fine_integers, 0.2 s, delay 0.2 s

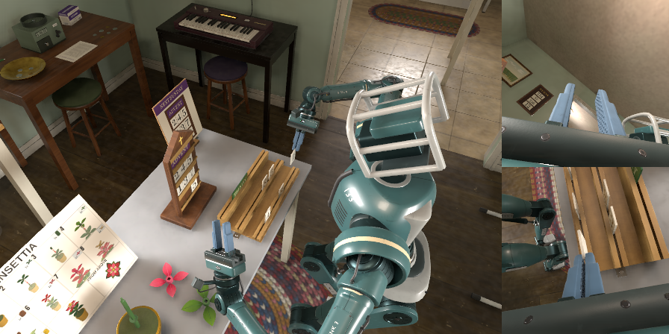R 315 -316 899, 12 56 -82, 98 -20 0, 3. L 430 222 1086, 24 -58 78, -82 30 48, 30. Base. Camera 212 730 1893, 18 -66 -73, -97 -26 0
31498,-31550,89923,-20791,-16941,-6538,271,43015,22243,108603,7015,-1072,10534,3004,0,0,0

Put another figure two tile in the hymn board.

38952,-28540,92877,-20412,-17077,-6603,0,43071,22239,108574,7022,-1066,10531,3004,3,-2,0
